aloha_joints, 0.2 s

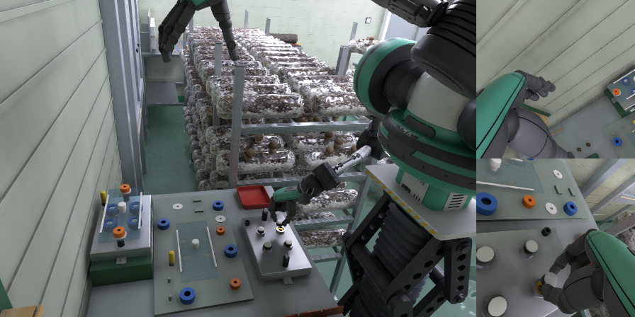R joints -27 22 -27 130 -31 -88 79, 265 -194 77, 1 1 -100, 71 -71 0, 6, tips 16 32 124, 16 62 125, 7 45 63, -10 43 56, -22 42 51. L joints 120 5 -85 62 -98 91 -124, 532 -50 605, 0 0 -100, -100 0 0, 96, tips 15 12 123, 21 -106 124, 4 -106 125, -13 -107 122, -28 -104 102. Torso joints 449. Base. Camera 603 526 720, -22 -85 -48, -97 22 6
[2.102, 0.095, -1.484, 1.076, -1.708, 1.584, -2.167, 1.00, 0.015, 0.012, 0.123, 0.021, -0.106, 0.124, 0.004, -0.106, 0.125, -0.013, -0.107, 0.122, -0.028, -0.104, 0.102, -0.475, 0.384, -0.477, 2.270, -0.545, -1.537, 1.374, 0.07, 0.016, 0.032, 0.124, 0.016, 0.062, 0.125, 0.007, 0.045, 0.063, -0.010, 0.043, 0.056, -0.022, 0.042, 0.051, 0.449, 0.000, 0.000, 0.000]

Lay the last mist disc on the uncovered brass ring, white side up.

[2.102, 0.095, -1.484, 1.076, -1.708, 1.584, -2.167, 1.00, 0.015, 0.012, 0.123, 0.021, -0.106, 0.124, 0.004, -0.106, 0.125, -0.013, -0.107, 0.122, -0.028, -0.104, 0.102, -0.492, 0.388, -0.481, 2.265, -0.555, -1.525, 1.389, 0.00, 0.017, 0.043, 0.121, 0.017, 0.051, 0.122, 0.007, 0.045, 0.063, -0.010, 0.043, 0.055, -0.022, 0.042, 0.051, 0.449, 0.000, 0.000, 0.000]
